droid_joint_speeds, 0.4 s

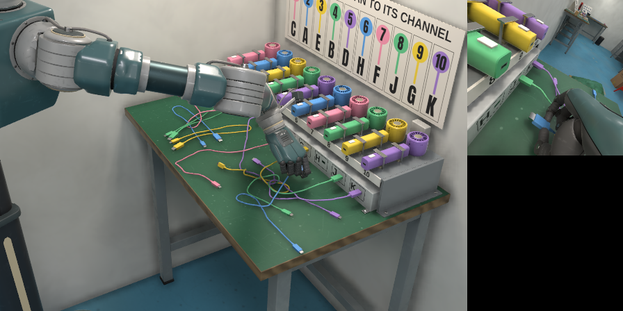R joints 72 46 -105 75 -126 88 -25, 557 -387 28, 18 -9 -98, -35 -94 2, 2, tips 19 35 105, 19 59 108, 6 45 63, -10 43 56, -22 42 51. Torso joints 758. Base. Camera -485 -1045 892, 64 54 -55, 65 -76 0

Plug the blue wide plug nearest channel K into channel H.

[0.00, 0.00, 0.00, 0.00, 0.00, 0.00, 0.00, 1.00, -0.001, -0.017, 0.011, -0.004, 0.015, 0.012, 0.000, 0.000, 0.000, 0.000, 0.000, 0.000, 0.000, 0.000, 0.000, 0.000, 0.000, 0.000, 0.000]
